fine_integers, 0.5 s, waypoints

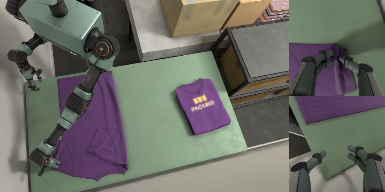R 296 -172 64, 21 30 -93, 87 38 31, 55, tips 0 -36 145, 12 35 146, -12 35 147. L 660 169 17, 10 3 -99, 10 -99 -2, 10, tips 0 13 144, 12 -14 145, -12 -13 145. Base. Camera 502 568 1364, -33 -8 -94, -44 89 8
29626,-17227,6388,16491,25925,5723,5451,0,-3644,14545,1151,3531,14647,-1151,3501,14653,65954,16922,1682,-31076,-1536,-1565,980,0,1319,14351,1151,-1417,14536,-1152,-1326,14450,0,0,0

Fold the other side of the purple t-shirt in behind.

29651,-17216,6379,16489,25924,5704,5513,0,-3674,14548,1151,3566,14651,-1152,3564,14657,65845,17404,1397,-31083,-1548,-1531,605,0,1163,14281,1151,-1248,14466,-1152,-1152,14512,-1,-4,0
